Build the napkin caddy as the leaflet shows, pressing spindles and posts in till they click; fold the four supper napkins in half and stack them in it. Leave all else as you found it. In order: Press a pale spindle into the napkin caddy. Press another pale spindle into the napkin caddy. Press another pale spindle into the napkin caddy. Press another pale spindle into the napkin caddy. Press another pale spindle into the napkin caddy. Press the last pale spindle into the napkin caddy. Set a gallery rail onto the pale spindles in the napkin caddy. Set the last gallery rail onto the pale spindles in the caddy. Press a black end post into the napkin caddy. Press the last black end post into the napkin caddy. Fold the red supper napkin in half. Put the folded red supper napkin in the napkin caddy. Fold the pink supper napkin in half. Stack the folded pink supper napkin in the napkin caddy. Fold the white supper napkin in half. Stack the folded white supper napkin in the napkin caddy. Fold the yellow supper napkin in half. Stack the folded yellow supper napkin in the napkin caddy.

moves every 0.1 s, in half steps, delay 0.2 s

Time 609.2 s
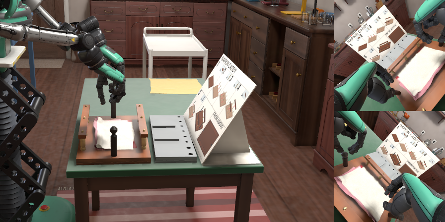C520 R458619599492600502593507537013t512522624i521550623m504550621r490538559l479537555e385551532 L452618647493600496401494516012t512472624i521445625m504444625r490462558l479463555e400595727

R520504566498506501500 L517504570500494500500
R518504567500506500500 L517504570500496500500
R519504569499506498500 L517506570501496502500
R519504569499506498500 L517506570501494502500
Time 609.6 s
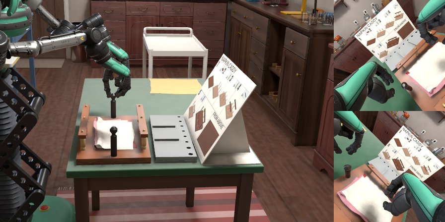C520 R461618614491600502594508534013t512522624i521550623m504550621r490538559l479537555e392570540 L456618662494600495401494511012t512472624i521445625m504444625r490462558l479463555e396594738

R519504569500508500500 L517504570502494499500
R517504570500508500500 L517504570500494500500
R517504570500506500500 L517504570500494500500e466482553
R517504570502506499500 L517506570500494500500e466478553
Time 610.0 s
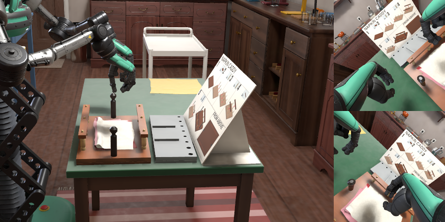C520 R464618630492600503596507528013t512522624i521550623m504550621r490538559l479537555e402584555 L459618679494600495400494506012t512472624i521445625m504444625r490462558l479463555e390592750

R516504568501506497500 L520504571500494500500
R516506568499506498500 L518506571500494500500
R519504569500506500500 L517504570500494500500
R517506570500506500500 L517506570500494500500
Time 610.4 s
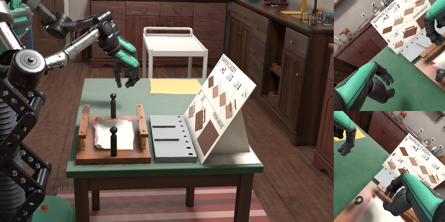C520 R467619643492600503597507525013t512522624i521550623m504550621r490538559l479537555e408589565 L462618692494600495400494502012t512472624i521445625m504444625r490462558l479463555e387589757

R517510570499506498500 L520508571500492500500
R517514570499506498500 L519514569500492500500
R519518569502506499500 L518520567502494499500
R518522567500506500500 L516522568502494499500
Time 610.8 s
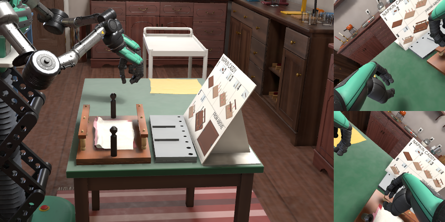C520 R470619658493600503598506520013t512522624i521550623m504550621r490538559l479537555e414592579 L465619707494600494400494498012t512472624i521445625m504444625r490462558l479463555e382585763

R516524566500506500500 L518522567500492500500
R516522562499506498500e508502543 L517524561500492500500
R515522555499506498500 L517520556500494500500
R514516545 L514516545500496500500
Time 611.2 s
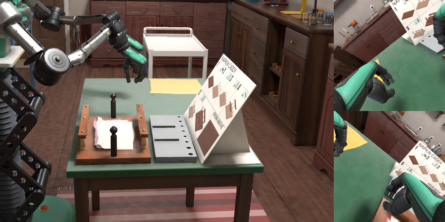C520 R473623672493600504599507515013t512522624i521550623m504550621r490538559l479537555e417593593 L467623722495600495400494493012t512472624i521445625m504444625r490462558l479463555e377583767

R509512531502502499500 L511512530502496499500
R508508516 L508508516
R505506506500502500500 L506506508500498500500
hold
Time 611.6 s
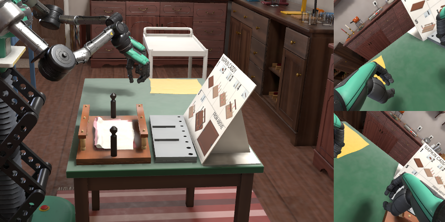C520 R475626682493600504599506512013t512522624i521550623m504550621r490538559l479537555e419593602 L470626731495600495401495489012t512472624i521445625m504444625r490462558l479463555e376581769

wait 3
L504504503
R506504504 L504504504
hold
hold
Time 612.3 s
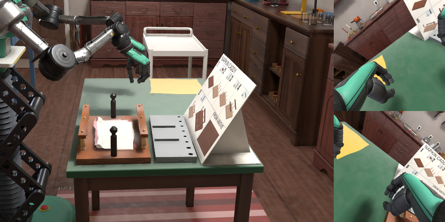C520 R475626683493600504599506511013t512522624i521550623m504550621r490538559l479537555e419592603 L470626732495600495401495489012t512472624i521445625m504444625r490462558l479463555e375581769

hold
B500502500
B500507500
B500514500
B500523500
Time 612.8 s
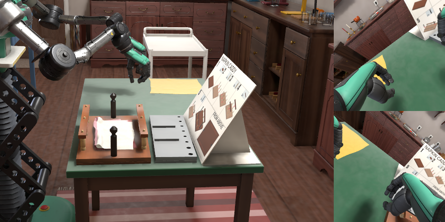C520 R475626683493600504599506511013t512522624i521550623m504550621r490538559l479537555e419592604 L470626732495600495401495489012t512472624i521445625m504444625r490462558l479463555e375581769

B500531500
B500537500
B500543500
B500548500
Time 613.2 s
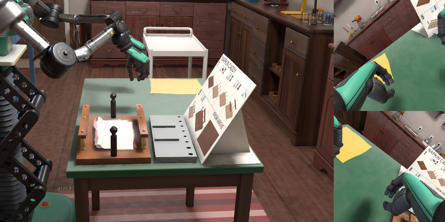C520 R474626692493600504599506511013t512522624i521550623m504550621r490538559l479537555e418592613 L468626741495600495401495489012t512472624i521445625m504444625r490462558l479463555e374581779

B500550500
B500552500
B500553501
B500553501
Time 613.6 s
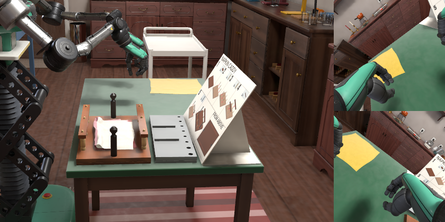C520 R471626715493600504599506511013t512522624i521550623m504550621r490538559l479537555e415592638 L466626764495600495401495489012t512472624i521445625m504444625r490462558l479463555e371581804

B500550500
B500546500
B500541500
L506502499 B500535500
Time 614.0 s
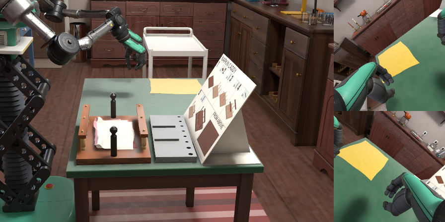C520 R468626737493600504599506511013t512522624i521550623m504550621r490538559l479537555e412592660 L463626787495600495401495489012t512472624i521445625m504444625r490462558l479463555e368581826

B500528500
B500521500
B500513500
hold
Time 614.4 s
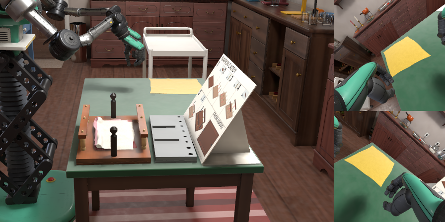C520 R466626752493600504599506511013t512522624i521550623m504550621r490538559l479537555e411592672 L461626801495600494401495489012t512472624i521445625m504444625r490462558l479463555e366581838

hold
hold
hold
hold
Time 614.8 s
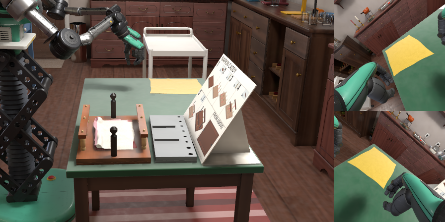C520 R466626753493600504599506512013t512522624i521550623m504550621r490538559l479537555e411592674 L461626803495600495401495489012t512472624i521445625m504444625r490462558l479463555e366581840

R504504503t501505500i500506503m500506504 L504504503
Rt502515500i499507501m500510502
Ri499507500
Ri499507500m500513503
